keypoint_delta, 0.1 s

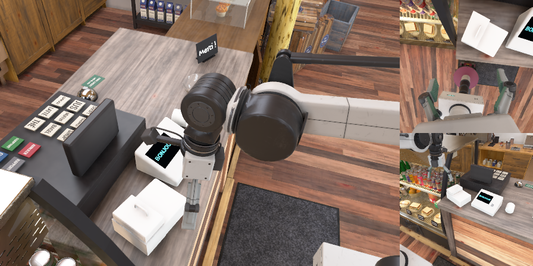R 8 578 391, -10 99 -6, 1 6 100, 126. Camera 820, 4 70 71, 100 -5 0

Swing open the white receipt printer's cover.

R490522525511494490456498485
